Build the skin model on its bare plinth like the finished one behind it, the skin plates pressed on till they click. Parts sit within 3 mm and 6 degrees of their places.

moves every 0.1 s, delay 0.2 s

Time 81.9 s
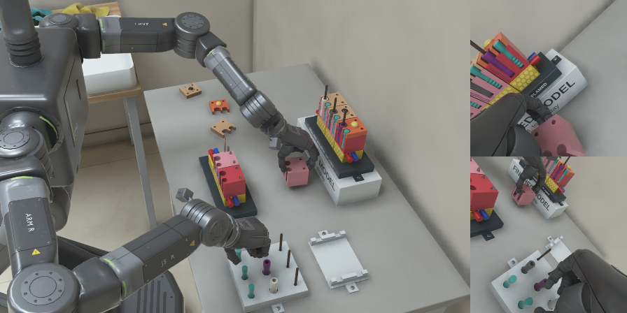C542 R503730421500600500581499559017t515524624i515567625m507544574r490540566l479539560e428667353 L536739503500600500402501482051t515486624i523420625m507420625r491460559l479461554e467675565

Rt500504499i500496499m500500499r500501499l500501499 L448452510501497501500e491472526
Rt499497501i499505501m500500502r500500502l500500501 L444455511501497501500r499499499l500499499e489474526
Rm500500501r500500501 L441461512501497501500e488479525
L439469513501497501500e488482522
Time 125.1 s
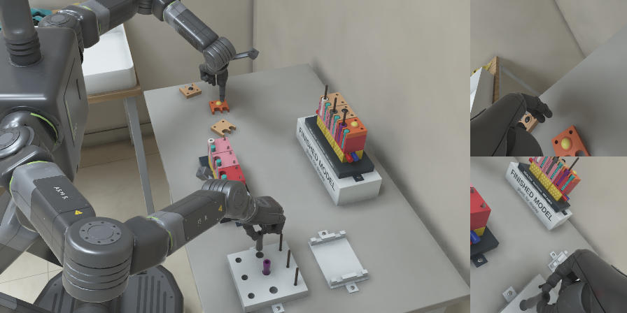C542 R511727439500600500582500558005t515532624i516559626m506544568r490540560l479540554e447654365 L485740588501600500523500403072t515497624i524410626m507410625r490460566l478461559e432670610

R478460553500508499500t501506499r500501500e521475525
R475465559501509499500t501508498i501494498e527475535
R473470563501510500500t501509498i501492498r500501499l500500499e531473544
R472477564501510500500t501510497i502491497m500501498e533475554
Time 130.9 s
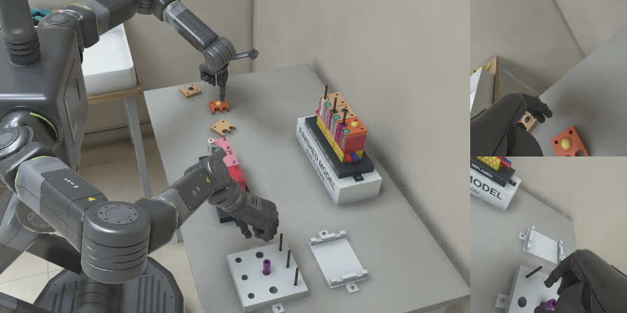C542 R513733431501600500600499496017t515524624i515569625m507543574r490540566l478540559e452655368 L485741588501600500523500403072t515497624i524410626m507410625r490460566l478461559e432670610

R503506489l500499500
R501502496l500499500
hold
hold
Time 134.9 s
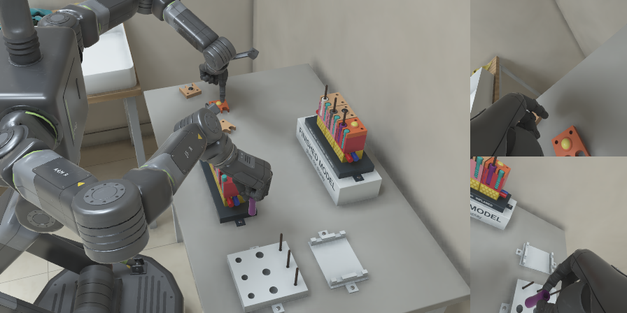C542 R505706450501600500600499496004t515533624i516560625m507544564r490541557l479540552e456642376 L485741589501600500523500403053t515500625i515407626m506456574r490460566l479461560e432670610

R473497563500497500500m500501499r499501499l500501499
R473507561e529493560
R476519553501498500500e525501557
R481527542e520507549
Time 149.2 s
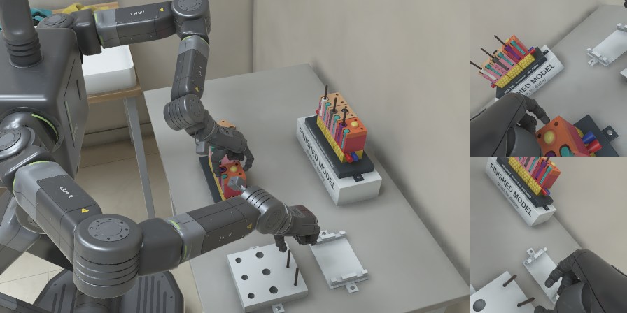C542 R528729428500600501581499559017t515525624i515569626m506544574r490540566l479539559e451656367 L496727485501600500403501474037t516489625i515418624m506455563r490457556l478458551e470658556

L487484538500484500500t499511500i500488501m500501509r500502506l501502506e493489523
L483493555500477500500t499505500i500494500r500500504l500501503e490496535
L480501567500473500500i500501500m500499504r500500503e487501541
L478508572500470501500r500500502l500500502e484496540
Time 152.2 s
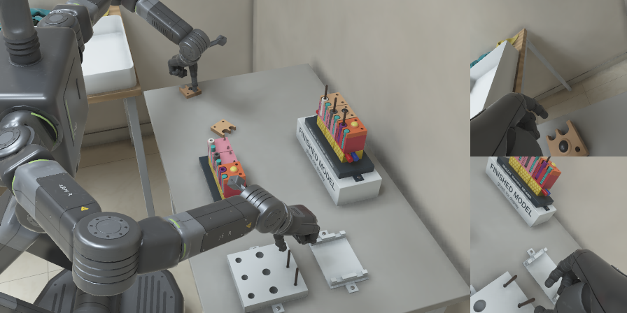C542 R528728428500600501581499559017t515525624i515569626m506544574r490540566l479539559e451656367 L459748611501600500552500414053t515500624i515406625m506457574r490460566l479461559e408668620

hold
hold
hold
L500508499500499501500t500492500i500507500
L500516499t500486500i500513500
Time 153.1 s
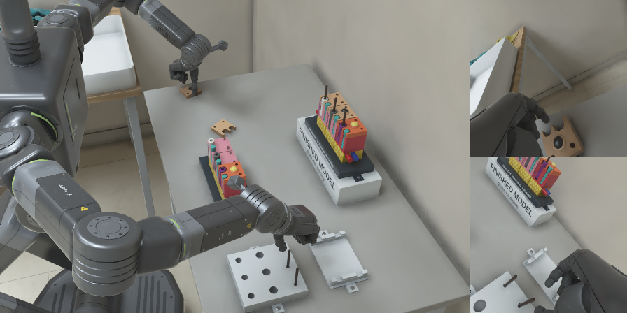C542 R528729428500600501581499559017t515525624i515569626m506544574r490540566l479539559e451656367 L459754611500600500552500415034t515487624i515419625m506457574r490460566l479461559e412669619

Lt501492500i501509500r500500497e500502500
Lt501490499i501511499m500500497l500500497
Lt501489499i501513499m500500497r500500497
L499501500t501488499i501514499m500500497r500500497l500500498
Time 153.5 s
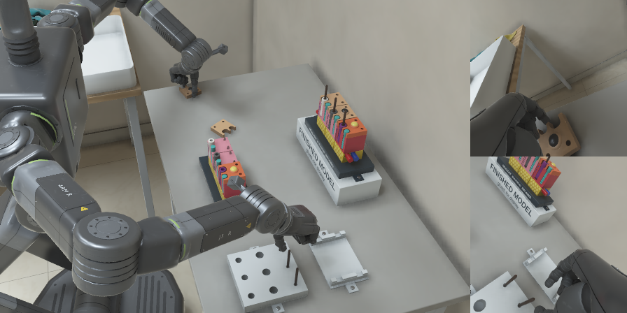C542 R528728428500600501581499559017t515525624i515569626m506544574r490540566l479539559e451656367 L459755610500600500552500415033t515486624i515419625m506457572r490460564l479460557e412669619

Lt500487498i501515498m500500497l500499498
Lt500485498i501516498m500500497r500499498l500499498
hold
L499498500t501483498i502518498m500499498r500499498l500499498
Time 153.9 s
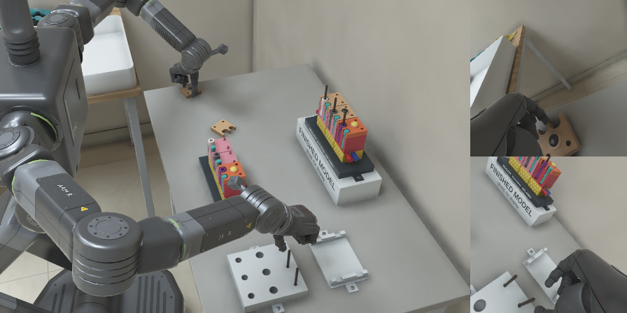C542 R528729428500600501581499559017t515525624i515569626m506544574r490540566l479539559e451656367 L459755610500600500552500415032t515486624i515420625m506456568r490460561l478460555e412669619

L500492499500501500500t501482497i502519497m500499498r500499498
L504484496500506500500t501480497i502520497m500499498r500499498l500499498
L510478491500514499500
L516477485500523500500i502521496m500500498r499499498
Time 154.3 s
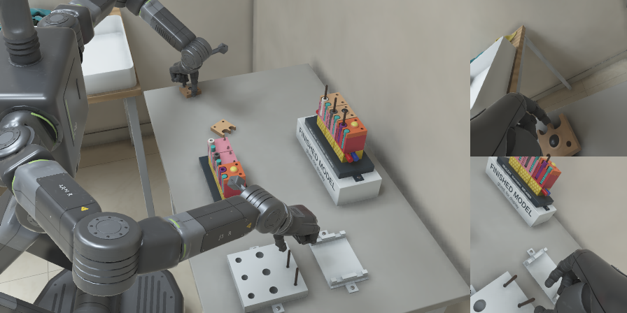C542 R528729428500600501581499559017t515525624i515569626m506544574r490540566l479539559e451656367 L459754610500600500552500414033t515486624i515421625m506456565r490458558l478459553e412669619

L521478480500530500500
L523481477500533500500
L523483476500535500500e504493499
L522485476500536500500e501494500
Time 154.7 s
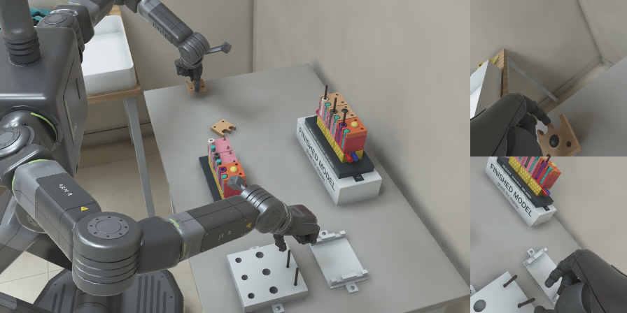C542 R528728428500600501581499559017t515525624i515569626m506544574r490540566l479539559e451656367 L467745603500600500517500401033t515486624i516421625m506455563r490457556l478458552e412666619

L521486477500536500500e500493500
L520487476499535499500t502479497l500500499
L519488476499535499500
L519488475499536500500
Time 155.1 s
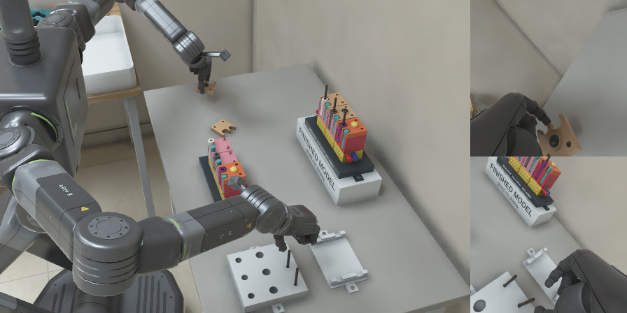C542 R528728428500600501581499559017t515525624i515569626m506544574r490540566l479539559e451656367 L475740596499600500476500403033t515486624i516421625m506455563r490457556l478458552e413665619

L518489475500536500500
L517489474500536500500
L516490474500536499500
L515490474499536499500e495496501
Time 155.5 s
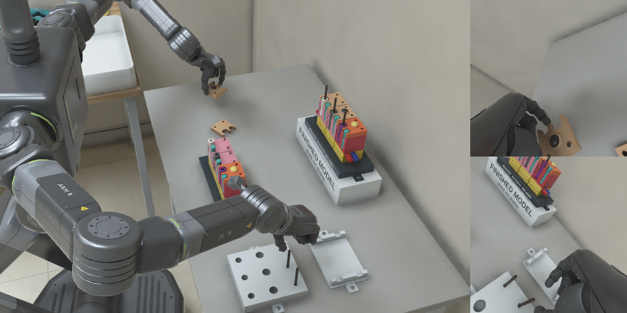C542 R528729428500600501581499559017t515525624i515569626m506544574r490540566l479539559e451656367 L482736586499600500435500424033t515486624i516421625m506455563r490457556l478458551e411664619

L514490474499536499500
L513491474499536500500
L513491474500536500500
L512491474500536500500
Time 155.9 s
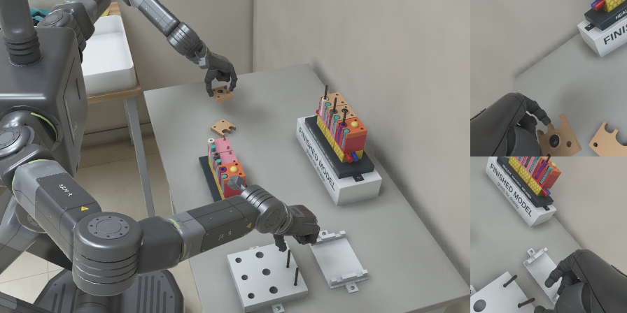C542 R528729428500600501581499559017t515525624i515569626m506544574r490540566l479539559e451656367 L488733576500600500407500463033t515486624i516421625m506455563r490457556l478458551e409662620

L511491473499536499500
Re501500500 L510492472499536500500e510492497
L509492472500536500500e516490495
L508492472500536499500e518490495
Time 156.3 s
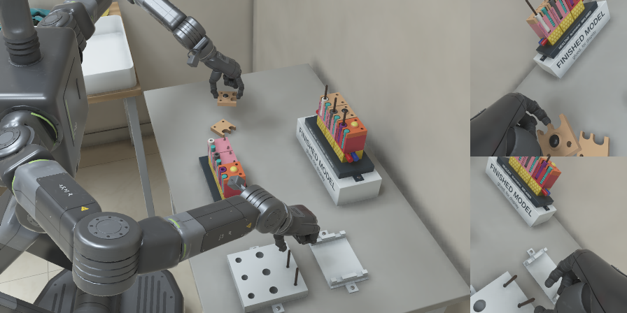C542 R528729428500600501581499559017t515525624i515569626m506544574r490540566l479539559e451656367 L493730564499600500401499516033t515486624i516421625m506455563r490457556l478458551e412661619

L507492471500537499500e520492493
L506492472499536499500e522494492
L505492471500537500500e527495489
L504493471500537500500
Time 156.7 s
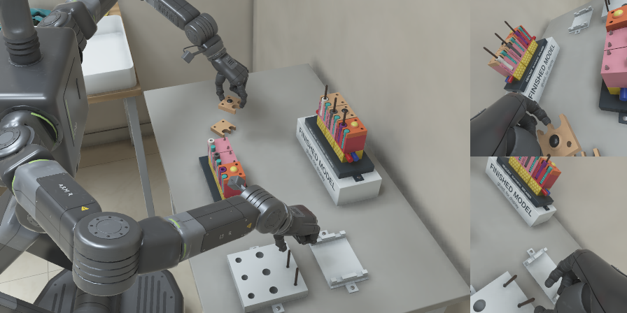C542 R528728428500600501581499559017t515525624i515569626m506544574r490540566l479539559e451656367 L496728555499600501416499554033t515486624i516421625m506455563r490457556l478458551e417658617

L503493469500537500500
L501493469499536500500
L500494469499537500500
L499494469499537500500e534505478
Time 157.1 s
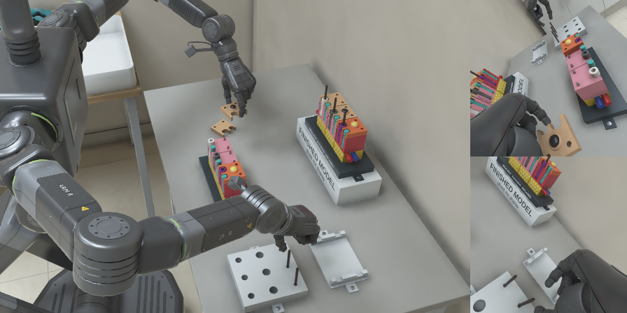C542 R528729428500600501581499559017t515525624i515569626m506544574r490540566l479539559e451656367 L498725544499600501450499587033t515486624i516421625m506455563r490457556l478458551e427657612

L499494469500537499500
L498494469500536499500
L497495469500536500500
L496495469500536500500e535505466
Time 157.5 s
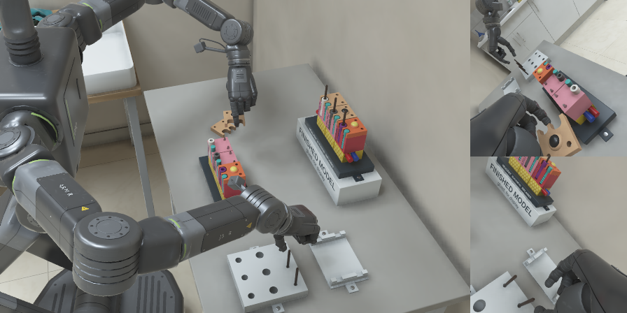C542 R528729428500600501581499559017t515525624i515569626m506544574r490540566l479539559e451656367 L498723531500600501503499600033t515486624i516421625m506455563r490457556l478458551e443660602

L496495468500537500500e533501463
L494496468500536500500e532501460
L493496467500536500500e530503458
L492497468500536500500e527504457
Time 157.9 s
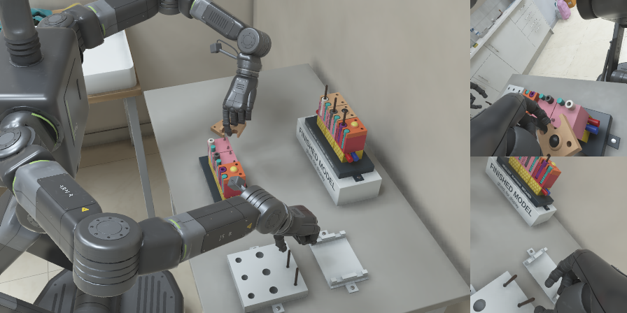C542 R528729428500600501581499559017t515525624i515569626m506544574r490540566l479539559e451656367 L497722520500600501543499590033t515486624i516421625m506455563r490457556l478458551e453661593

L492497467499537500500e525502454
L491498468499536500500e522500453
L490501470500533500500t503479496e519501453
L491503475500528499500
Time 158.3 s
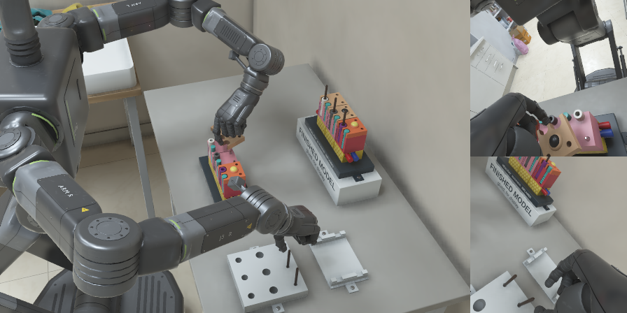C542 R528729428500600501581499559017t515525624i515569626m506544574r490540566l479539559e451656367 L494721508500600500580500560033t515486624i516421625m506455563r490457556l478458551e463662576

L493505483500519499500
L496505491500511500500
L498502497500505500500
hold
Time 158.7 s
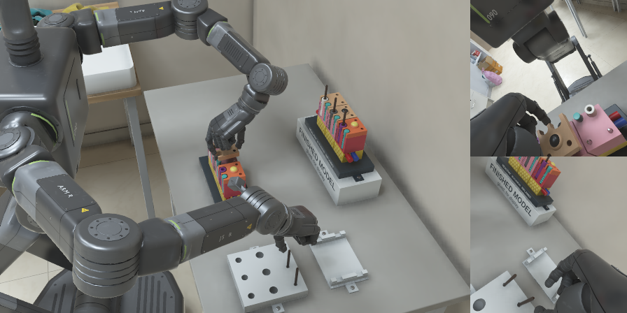C542 R528729428500600501581499559017t515525624i515569626m506544574r490540566l479539559e451656367 L491723498500600500596500529033t516486624i516421625m506455563r490457556l478458551e469663561

hold
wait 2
L499499502
L498499503
Lt500479497
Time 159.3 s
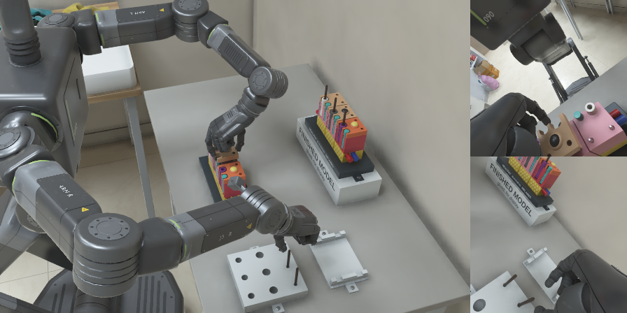C542 R528729428500600501581499559017t515525624i515569626m506544574r490540566l479539559e451656367 L491723498500600500596500528033t516486624i516421625m506455563r490457556l478458551e469663560

hold
hold
L500500500500501501500
L501503500500502502500
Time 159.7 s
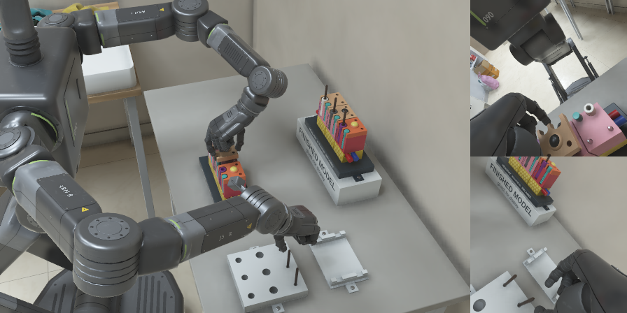C542 R528729428500600501581499559017t515525624i515569626m506544574r490540566l479539559e451656367 L491723498500600500596500528033t515486624i516421625m506455563r490457556l478458551e469663560

L501506500
L500508500
L499508501
L499507501
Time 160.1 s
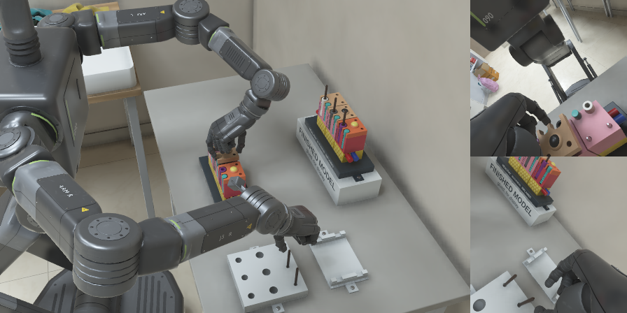C542 R528729428500600501581499559017t515525624i515569626m506544574r490540566l479539559e451656367 L492725498498600500597502526033t515486624i516421625m506455563r490457556l478458551e470665559

L499506501
L499504501
L499502501
hold
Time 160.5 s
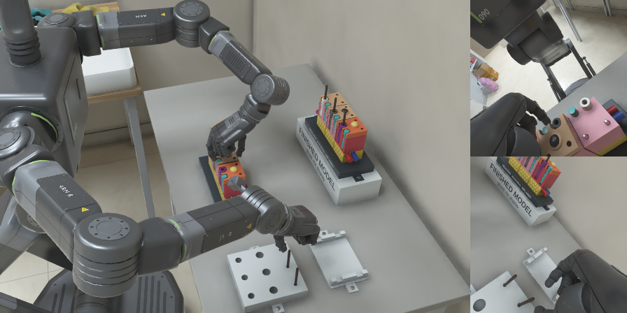C542 R528729428500600501581499559017t515525624i515569626m506544574r490540566l479539559e451656367 L492728498498600500597501526033t515486624i516421625m506455563r490457556l478458551e470667558

hold
Lt503466491i503532491m500500501l501500501
Lt505451482i506546482
L499501501t505450481i506547481
L499502501t505449480i507549480m500500499
L498504501t505451480i508550479
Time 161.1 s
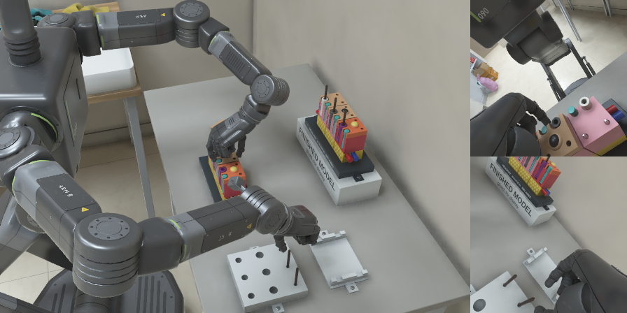C542 R528729428500600501581499559017t515525624i515569626m506544574r490540566l479539559e451656367 L492728498499600500597501526032t515485624i515421625m506455563r489457556l478458551e470667558

L498507501
L497510501
L497513500e501505497
L497516500e501506496
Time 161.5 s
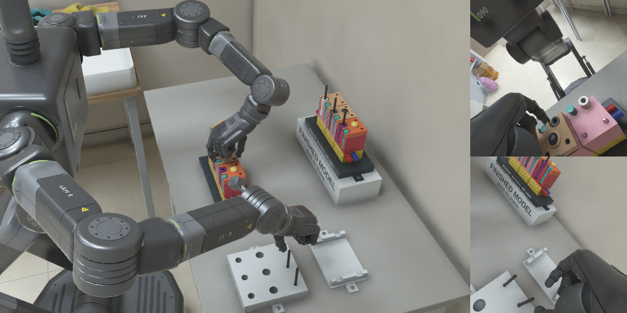C542 R528729428500600501581499559017t515525624i515569626m506544574r490540566l479539559e451656367 L492729498499600500597501526030t515482624i514418624m506455563r489457556l478458551e470667558

L497517500
L496517500
L496517500
L496513500
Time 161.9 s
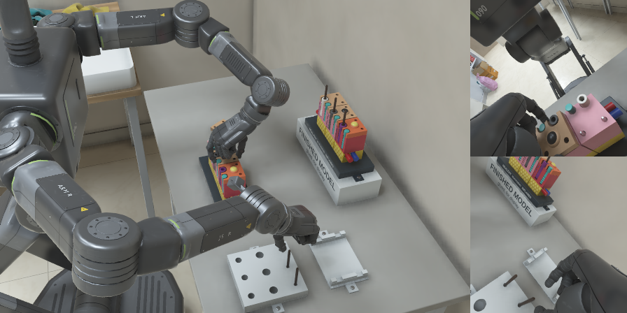C542 R528728428500600501581499559017t515525624i515569626m506544574r490540566l479539559e451656367 L493729498500600500597500526030t515481623i514418624m506455563r489457556l478458551e470667558

L496506500i508552481l500500499
L496500500
L496497500
L496497500
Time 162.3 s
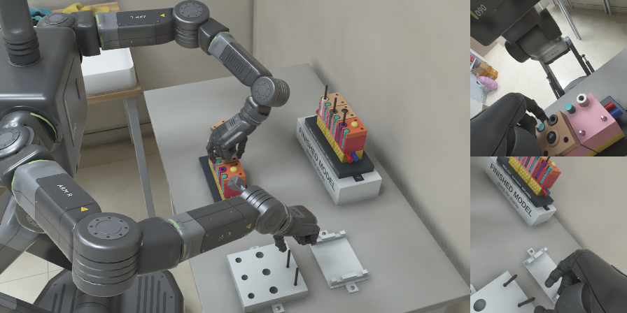C542 R528729428500600501581499559017t515525624i515569626m506544574r490540566l479539559e451656367 L493729498499600500597501526030t515481624i514418624m506455563r489457556l478458551e470667558

L496497500
hold
hold
L496497500t503463488i505541489
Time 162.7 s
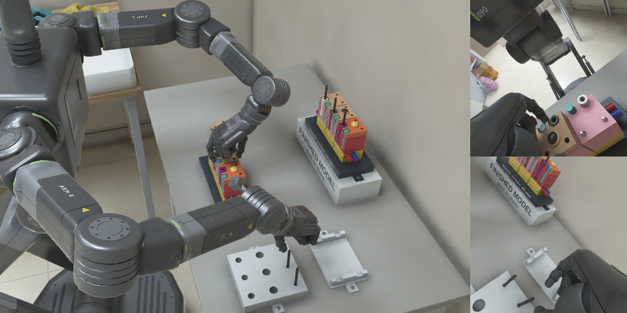C542 R528729428500600501581499559017t515525624i515569626m506544574r490540566l479539559e451656367 L492729498499600501597501526030t515482624i515418624m506455563r490457556l478458551e470667558

Lt501487498i501514499
L496496500t500501500i500499500
L498495500i501497500
L498488500t500499499i500496499
L498482501499499500500t500499500i500497500
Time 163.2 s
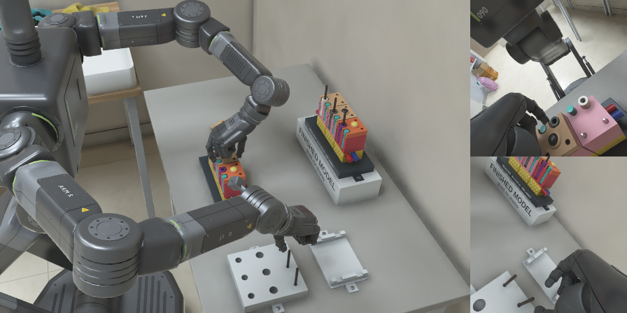C542 R528728428500600501581499559017t515525624i515569626m506544574r490540566l479539559e450656367 L492729498499600501597501526033t515485624i514419624m506455563r490457556l478458551e470667558

L498478505499496500500t500504499i500495500m500500502r500501501l500501501e498487508
L499479511500491500500t500512500i500490501m500501506r500502504l501503503
L499484521500482500500t500515500i501488501r500501504l500501504
L498490530500474500500t500510501i501492501m500500506r500501507l501501503
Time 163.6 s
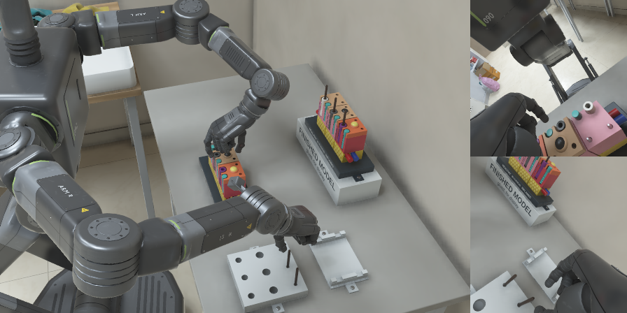C542 R528729428500600501581499559017t515525624i515569626m506544574r490540566l479539559e451656367 L491722499498600500596502529038t515488624i514413624m506456564r490458557l478459551e469663562

L498495536500467500500i500499501m500500506l501500505e478496553
L497498538500465500500i500503500m500500505r500501505e473496554
L497502538500465500500i500504500r500500502l501500504e470497551
L497504538500465500500r500500501l500500502
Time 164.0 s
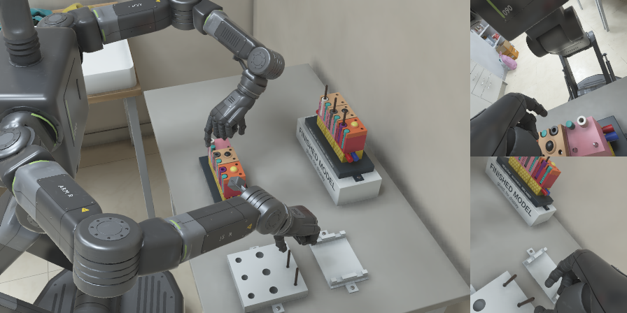C542 R528729428500600501581499559017t515525624i515569626m506544574r490540566l479539559e451656367 L491719510499600500580501560055t515500624i515403625m506456572r490460564l479461557e461661580

L498507538500465500500
L498508538500465500500
L497510537500465500500e461501538
L497512537500465499500e460500534
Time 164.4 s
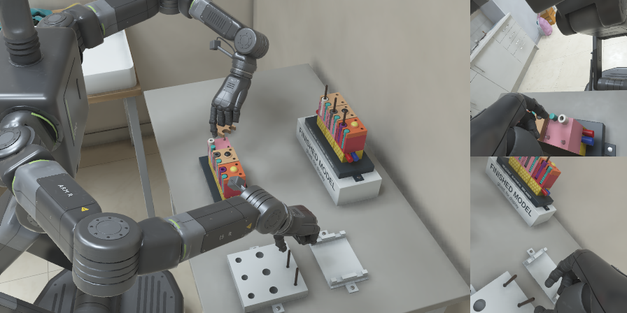C542 R528729428500600501581499559017t515525624i515569626m506544574r490540566l479539559e451656367 L491721524499600499544501590053t515500624i515407625m506456574r490460566l478461559e448661598

L497514537500465499500e460500530
L497515537500465500500
L497517536500466500500
L498519536501466500500
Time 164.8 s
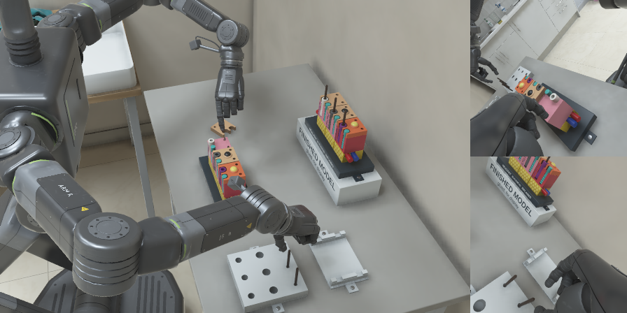C542 R528728428500600501581499559017t515525624i515569626m506544574r490540566l479539559e451656367 L490726538500600499499501600053t515500624i515407625m506456574r490460566l478461559e432661610

L498523536501467500500
L497527534501468500500
L497531531500471500500
L497532527500474500500e485504505
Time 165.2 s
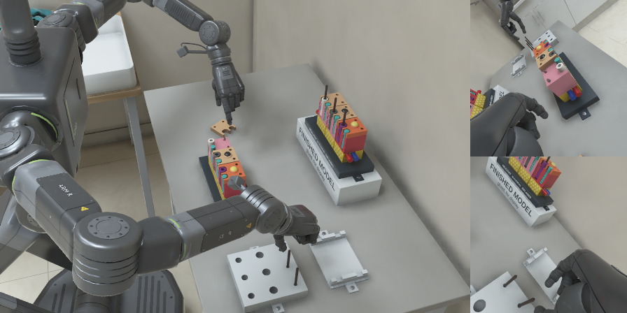C542 R528728428500600501581499559017t515525624i515569626m506544574r490540566l479539559e451656367 L490733550500600500461500592053t515500624i515407625m506456574r490460566l478461559e421663616

L498528519500481500500
L499521511501489499500
L499512505501495499500
hold
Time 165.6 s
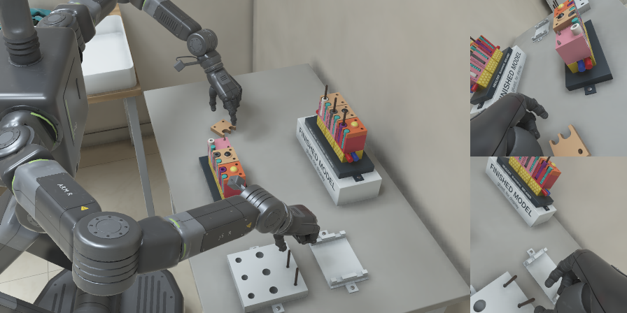C542 R528728428500600501581499559017t515525624i515569626m506544574r490540566l479539559e451656367 L489745561500600499432500573053t515500624i515407625m506456574r490460566l478461559e414665618

L499500500
hold
hold
hold
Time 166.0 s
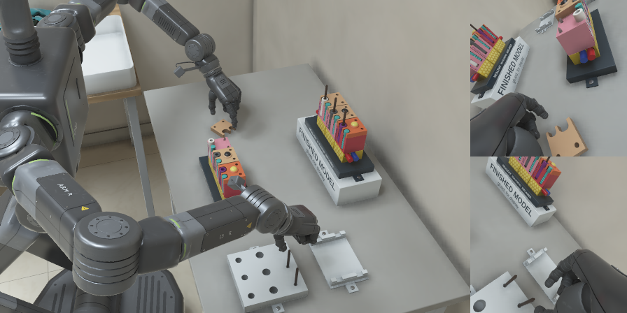C542 R528729428500600501581499559017t515525624i515569626m506544574r490540566l479539559e451656367 L489748562501600500429500570053t515500624i515407625m506456574r490460566l478461559e414666618

hold
L500499499
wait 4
Rt500496501i500505501
Rt499485502i499517502
Rt500473501i500528500
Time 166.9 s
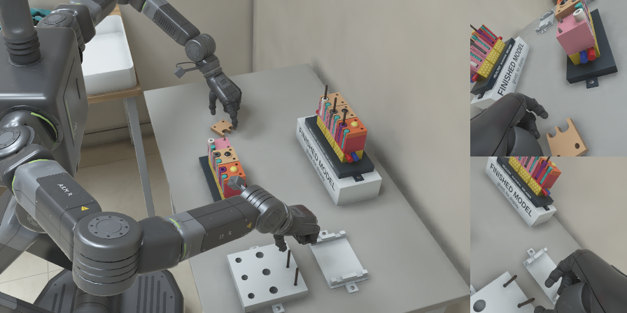C542 R528729428500600501581499559017t515525624i515570626m506544574r490540566l479539559e451656367 L489748562501600500429500570053t515500624i515407625m506456574r490460566l478461559e415666618

Rt500469498i500529497
Rt501478496i501519496
hold
hold
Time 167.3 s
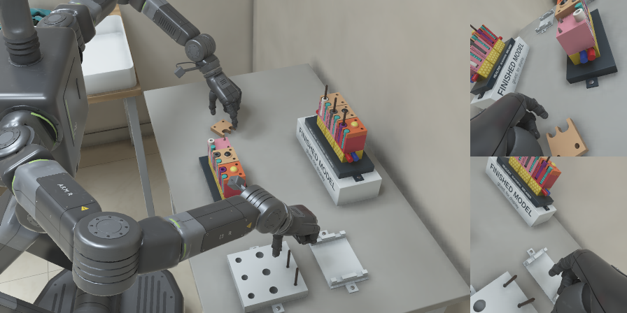C542 R528729428500600501581499559062t515495625i515601625m506544574r490540566l479539559e451656367 L489748562501600500429500570053t515500624i515407625m506456574r490460566l478461559e415666618

Rt500498500
hold
hold
hold
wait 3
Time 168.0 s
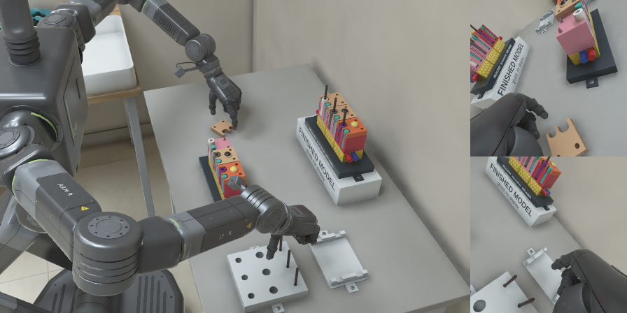C542 R528729428500600501581499559072t515488623i515606624m506544574r490540566l479539559e451656367 L489748562501600500429500570053t515500624i515407625m506456574r490460566l478461559e415666618

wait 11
Rt500508502i500492502 L499507499t500498500i500504500
Rt500513502i500486502 L499515498t500492500i500509500
Rt500515500i500484497 L498519498t500489500i500513500
Rt500511496i500488493 L499516499t500489500i500513500
Rt500509491i500489486 L499509500500500500500t500489500i500507500
Rt500511484i501489486 Lt500501500i500501500
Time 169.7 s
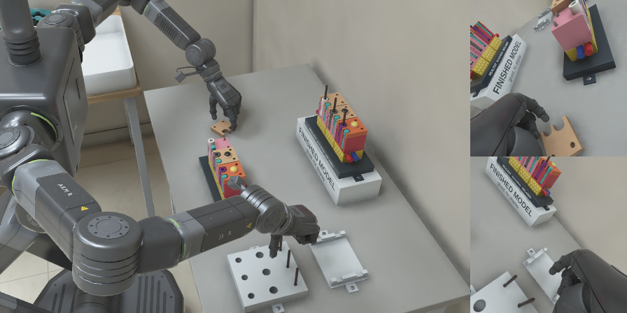C542 R528729428500600501581499559053t516500625i515591625m506544574r490540566l479539559e451656367 L489753561500600500429500570042t515493625i515415625m506456574r490460566l478461559e417667618

Rt500510486i501490490 Lt500495500i501507500m500500499r500500499l501500499
Rt500512491i501490496 L499500500t501487499i502516498m500500497r500500497l501500497
Rt501511496i501491499 Lt501481497i502520496
Rt502510499i501495500 L499498500t501481497m500500497r500500497l501500497
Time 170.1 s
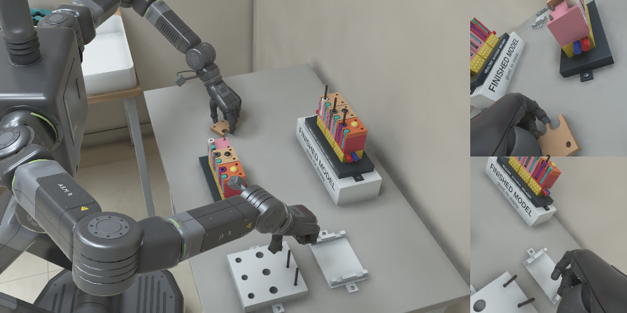C542 R528728428500600501581499559031t516514610i516576609m506544574r490540566l479539559e451656367 L489755561500600500429500570035t515489625i515421625m506456574r490460566l479461559e417668617

Rt501508500i500495500 L499492499500501500500t501478497i501520496m500500497r500500497l501500498
Rt499497500i500498499 L500484498500503500500m500500497l500500498
Rt499494500i500498500 L500475492500509500500t502478497m500500497r500500497l500500498
Rt500500499i500499500 L499469485500517500500m500500497l500500498
